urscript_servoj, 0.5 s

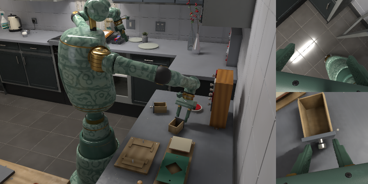R joints 86 36 -112 68 -124 110 -39, 468 -349 38, -38 -28 -88, -60 80 0, 44. L joints 54 113 -34 129 131 -90 52, 330 438 327, 34 -1 -94, -1 -100 1, 110. Torso joints 385. Base. Camera -78 -1383 807, 24 86 -46, 96 -28 -2
servoj([1.5067, 0.6280, -1.9559, 1.1880, -2.1598, 1.9169, -0.6845]) # right
rq_move(152) # right
servoj([0.9396, 1.9671, -0.5855, 2.2530, 2.2923, -1.5733, 0.9000]) # left
rq_move(0) # left
set_torso([0.385])
set_base([0.000, 0.000, 0.0000])

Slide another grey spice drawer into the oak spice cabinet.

servoj([1.4858, 0.6241, -1.9521, 1.1769, -2.1611, 1.8934, -0.6787]) # right
set_base([0.000, 0.000, -0.0001])
